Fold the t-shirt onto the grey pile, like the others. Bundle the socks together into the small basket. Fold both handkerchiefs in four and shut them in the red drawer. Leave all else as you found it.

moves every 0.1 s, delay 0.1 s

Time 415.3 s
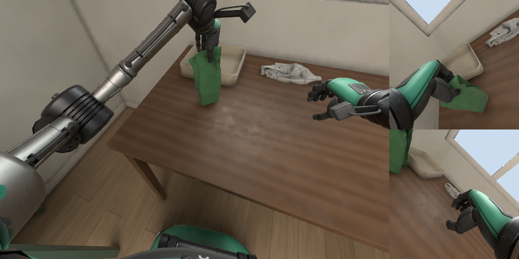C554 R582584329500594534501466594040t515520624i521574626m504574625r487575621l472577609e617569216 L512569377503599513475513404005t514473624i522453624m502453626r487453622l472451610e439560304 E512545

hold
hold
hold
hold
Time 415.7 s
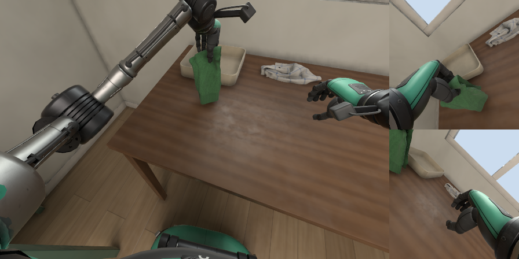C554 R582584329500594534501466594040t515520624i521574626m504574625r487575621l472577609e617569216 L512569377503599513475513404005t514473624i522453624m502453626r487453622l472451610e439560304 E512545

hold
hold
hold
hold
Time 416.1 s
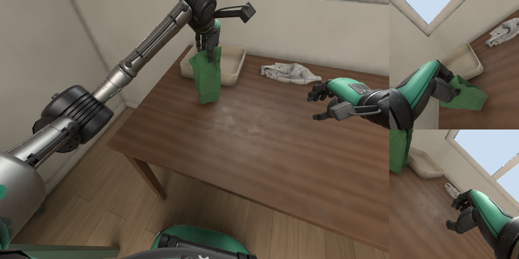C554 R582584329500594534501466594040t515520624i521574626m504574625r487575621l472577609e617569216 L512569377503599513475513404005t514473624i522453624m502453626r487453622l472451610e439560304 E512545

hold
hold
hold
hold
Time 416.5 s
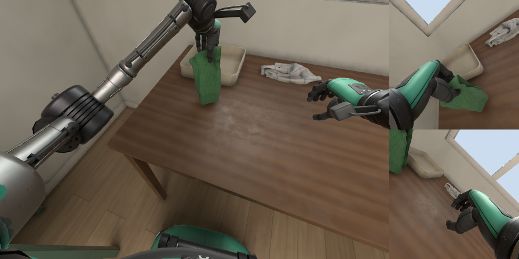C554 R582584329500594534501466594040t515520624i521574626m504574625r487575621l472577609e617569216 L512569377503599513475513404005t514473624i522453624m502453626r487453622l472451610e439560304 E512545

hold
hold
R499497498 L499493500502499499500
R498493497 L498485500505498499500
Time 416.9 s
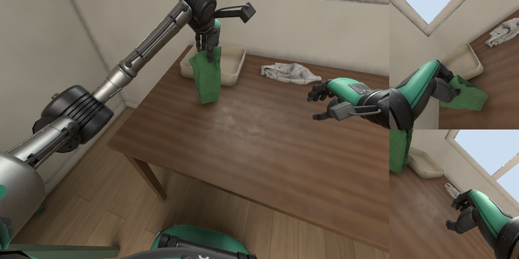C554 R582584329500594534501466594040t515520624i521574626m504574625r487575621l472577609e617569216 L512569377503599513475513404005t514473624i522453624m502453626r487453622l472451610e439560304 E512545

R497489495 L496476500507497499500
R496486493 L495470500508497498500
R495485493 L494467500509496498500t504471490
R495485493 L494467500509496498500
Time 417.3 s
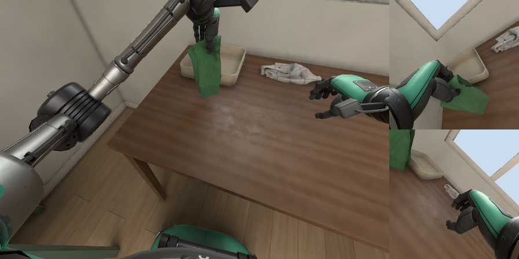C554 R581579328500594534501466594040t515520624i521574626m504574625r487575621l472577609e618567216 L511560377505597522479523405005t514473624i522453624m502453626r487453622l472451610e438558305 E512545

R496485493 L495467500510497498500
R496486493 L495469500509497498500
R496488495 L496475500507497499500
R498491496 L497481500505498499500
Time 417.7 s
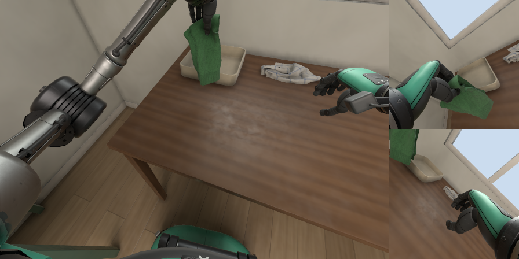C554 R579573325500594534501466594040t515520624i521574626m504574625r487575621l472577609e619565216 L509546378506593536485536408004t514472624i522453625m502452626r487453622l472451610e437555306 E512545

L499490500503499499500
hold
hold
hold
